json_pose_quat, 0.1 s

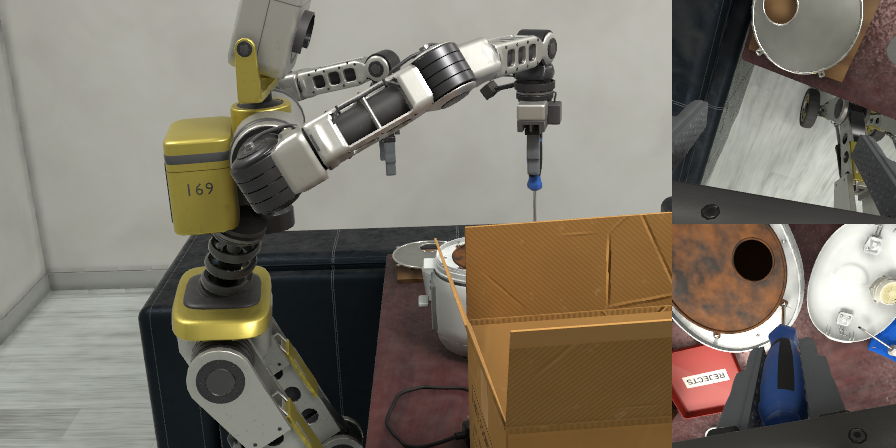R 513 18 320, 0 -2 -100, 36 93 -2, 24. L 287 390 241, 0 0 -100, 0 -100 0, 110. Base. Camera 97 -1621 817, 3 94 -33, 100 -6 -7
{"right": {"position": [0.513, 0.018, 0.320], "rotation": [0.000, -0.183, -0.983, 0.011], "gripper": 0.024}, "left": {"position": [0.287, 0.390, 0.241], "rotation": [0.000, -1.000, 0.000, -0.001], "gripper": 0.110}, "base": [0.000, 0.000, 0.000]}

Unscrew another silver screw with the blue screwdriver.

{"right": {"position": [0.512, 0.019, 0.314], "rotation": [0.002, 0.060, -0.998, 0.012], "gripper": 0.000}, "left": {"position": [0.287, 0.391, 0.241], "rotation": [0.000, -1.000, -0.001, 0.000]}}
